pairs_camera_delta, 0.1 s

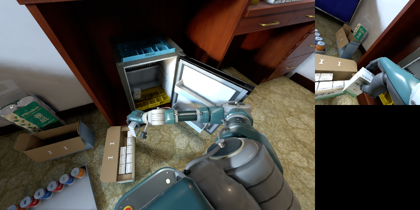R -142 118 678, -26 52 81, -87 -49 4, 34, tips 15 21 125, 24 70 125, 6 71 125, -10 43 56, -22 42 51. Base. Head -32 52. Camera 938, 0 -61 -79

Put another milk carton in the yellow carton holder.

position x=+39 y=-41 z=+26 rotation rx=+0.4 ry=+10.8 rz=+13.1 grip=-15 thumb thumb_x=+3 thumb_y=+33 thumb_z=-11 index index_x=-3 index_y=-17 index_z=-5 middle middle_x=-1 middle_y=-17 middle_z=-6 ring ring_x=+0 ring_y=+0 ring_z=+0 little little_x=+0 little_y=+0 little_z=+0 | base forward=+0 left=+0 turn_left=+0.0 | head pan=+0.1 tilt=+0.0
